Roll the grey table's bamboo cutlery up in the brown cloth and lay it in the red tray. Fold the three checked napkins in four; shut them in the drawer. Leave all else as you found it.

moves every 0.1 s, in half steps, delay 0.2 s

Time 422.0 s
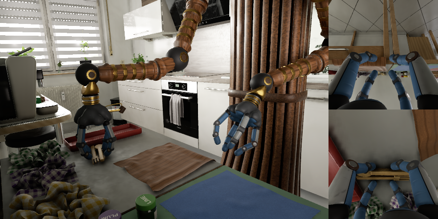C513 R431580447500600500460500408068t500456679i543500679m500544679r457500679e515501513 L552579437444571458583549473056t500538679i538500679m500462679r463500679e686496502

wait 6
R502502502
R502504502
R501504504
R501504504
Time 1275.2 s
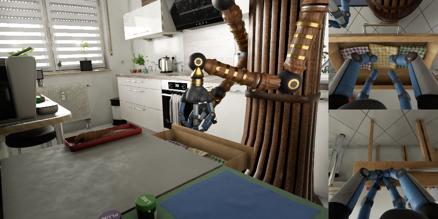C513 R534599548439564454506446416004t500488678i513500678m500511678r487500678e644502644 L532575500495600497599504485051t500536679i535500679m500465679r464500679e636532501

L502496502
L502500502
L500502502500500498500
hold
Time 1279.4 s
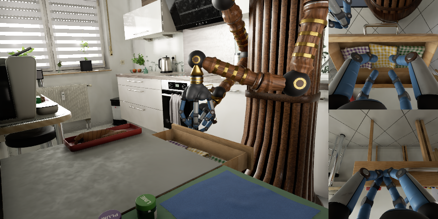C513 R534599548439564454506446416004t500488678i513500678m500511678r487500678e644502644 L532573500496600497599504485051t500536679i535500679m500465679r464500679e633532482

Le491494474
Le490494471
Le489494467
Le489492467
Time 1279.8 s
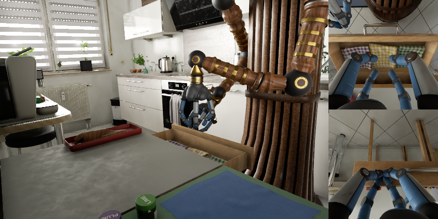C513 R534599548439564454506446416004t500488678i513500678m500511678r487500678e644502644 L532573500496600497599504485051t500536679i535500679m500465679r464500679e632531478

Le489490465
Le487490463
Le486488460
Le484486458
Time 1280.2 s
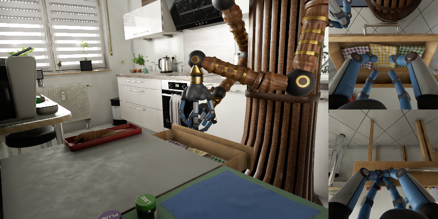C513 R534599548439564454506446416004t500488678i513500678m500511678r487500678e644502644 L532573500496600497599504485051t500536679i535500679m500465679r464500679e631530472

Le485484456
L500502502500500500500e483484454
Le481482453
Le481480453
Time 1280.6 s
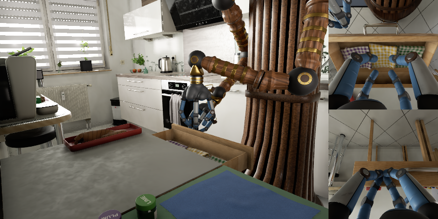C513 R534599548439564454506446416004t500488678i513500678m500511678r487500678e644502644 L532573500496600497599504485051t500536679i535500679m500465679r464500679e628527462

L502500502e481476453
Le479474453
R500504502 L502500502t500504500i504500500m500496500r497500500e481476455
R498508500 L504496501500500500500t500509500i510500500m500490500r491500500e487480465
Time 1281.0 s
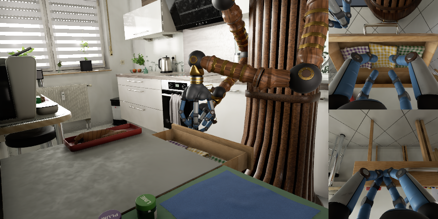C513 R534599548439564454506446416004t500488678i513500678m500511678r487500678e644502644 L532573500496600497599504485051t500536679i535500679m500465679r464500679e624522453

R495510497498500502500 L506490499t500514500i515500500m500485500r486500500e494486472
R493514492 L509486496t500516500i517500500m500483500r483500500
R492518490497500503500 L512480492498500502500t500517500i518500500m500482500r482500500
R488518487 L514476493t500515500i515500500m500484500r484500500
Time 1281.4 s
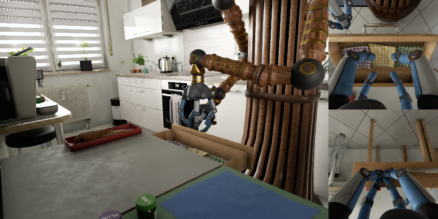C513 R533601547438564454506445417004t500488678i513500678m500511678r487500678e643503642 L533571499495600496599504485079t500550679i549500679m500451679r451500679e622520447

R486516487497500503500 L517476489498500502500i510500500
R485510485497500505500 L517480487498500502500
R483506484495500505500 L517482487498500502500t500501500
R483504486495500505500 L517484487498500502500
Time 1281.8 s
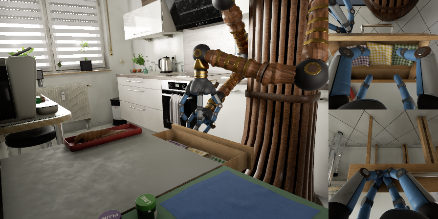C513 R531604544437561452508444418004t500488678i513500678m500511678r487500678e642506639 L536566496493600495599506485108t500564679i563500679m500436679r436500679e625520446

R479504485494500507500 L517486485498498502500
R477504483494500507500 L520486484498500502500
R477504483497500505500 L520486482498500502500
R475504482497500505500 L520488482496500501500e521494478
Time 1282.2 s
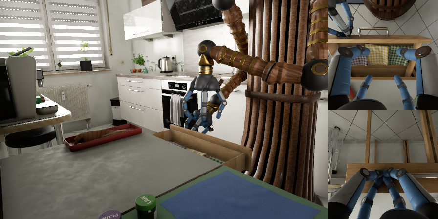C513 R526605540434556450510441420004t500488678i513500678m500511677r488499677e642509634 L540563493492599494599507486110t500565679i564500679m500435679r435500679e629520444

R475504482494500507500 L520488482495500503500e521492476
R475502482494500507500 L520490482e523494478
R475502482495500505500 L522490482498500502500
R475502482495500505500 L523490480498500502500
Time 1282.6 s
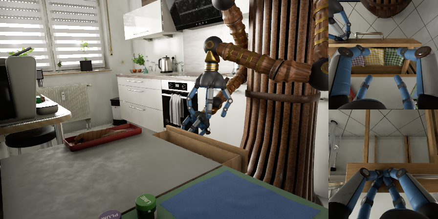C513 R521605536431551449513439422004t500488678i513500678m500511677r488499677e640513629 L544559488489599492598510485110t500565679i564500679m500435679r435500679e634520440

R473502482494500507500 L523490480498500502500
R473502482494500507500 L523490478498500502500
R473502482495500505500 L523492478498500502500
R475502482497500505500 L523492480498500502500
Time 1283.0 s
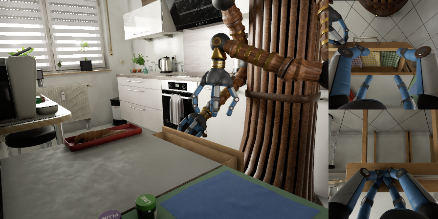C513 R516605532429546447516437424004t500488678i513499678m501511677r488499677e637516625 L549557483487599490598511485110t500565679i564500679m500435679r435500679e640519437

R475502482496500507500 L523492480
R475502482494498507500 L523492478498500502500
R475502484494498507500 L525492479
R475502484494500507500 L523492480498500502500
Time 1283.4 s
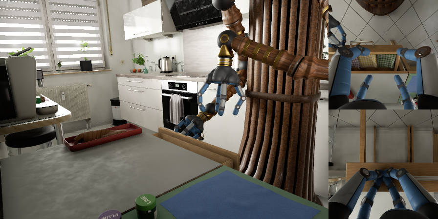C513 R510605528427541446519436426004t500488678i513499678m500511677r488499677e634519619 L554555477485598489598513485110t500565679i564500679m500435679r435500679e646518433

R475502482495500505500 L522492482498500502500
R475500482495500505500 L523494480498498502500
R475500484494500507500 L523494480498498502500
R477502485496500507500 L525494481498500502500
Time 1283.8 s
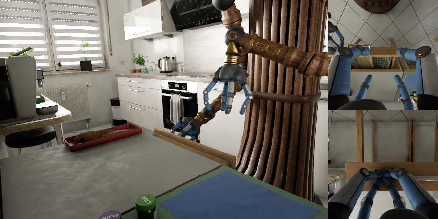C513 R505605524425535444523433429004t500488678i513499678m500511677r488499677e630523614 L560552471483598487598515485110t500565679i564500679m500435679r435500679e654515427

R475502482496500507500 L525492481498500502500
R475502482494500507500r501501499 L524494483498500502500
R475502482495500505500 L522494482498500502500
R475502484495500505500 L523494480498500502500
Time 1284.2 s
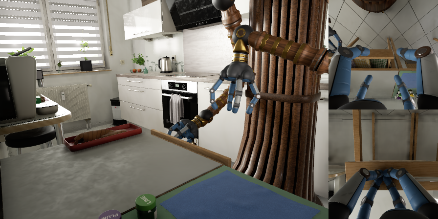C513 R499605520423529443526432431004t500488678i513499678m500511677r488499677e626526608 L565551466481597486597517485110t500565679i564500679m500435679r435500679e661512423

R475500484494500507500 L525494481498500502500
R475502484494500507500 L525496481498500502500
R475502482494500507500 L522496482498500502500
R475502482495500505500 L524494483498500502500
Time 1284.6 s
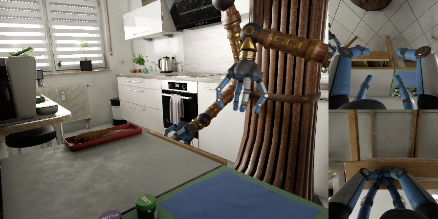C513 R494605516422523442530431434004t500488678i513499678m501511677r488499677e622528603 L570549461479597484597518485110t500565679i564500679m500435679r435500679e669508419

R475500484495500505500 L525494481498500502500
R475500484497500505500 L525496481498500502500
R475500484497500505500 L525496481498500502500
R475502482497500505500 L525496481498500502500
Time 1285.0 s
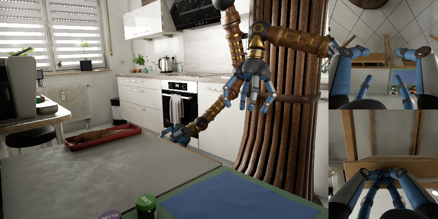C513 R489605512421517441533430436003t500488678i513499678m501511677r488499677e616531598 L576548457478596483597520484110t500565679i564500679m500435679r435500679e676504416

R475502482497500505500 L522496482497500503500
R475502484497500503500 L523494480
R475500484498500502500 L525494481500500502500
R475500484498500502500 L525496481497500503500
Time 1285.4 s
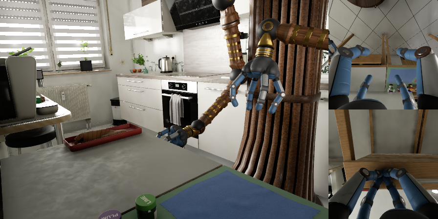C513 R484606509420513441535430438004t500488678i513499678m500511677r488499677e611532594 L581546451476595481596521484110t500565679i564500679m500435679r435500679e685499413

R477500485497500503500 L524496483
R479502485497500503500 L521496486498500502500
R482502488498500502500 L517498487498500502500
R485502493 L512500490498500502500
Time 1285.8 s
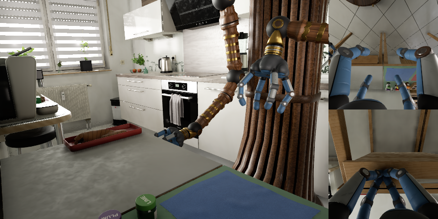C513 R479606505420510441537430439004t500488678i513499678m500511677r488499677e605534591 L586545447474594480596523484110t500565679i564500679m500435679r435500679e694494411

R491502496 L509500496
R494500499500500500500
hold
hold
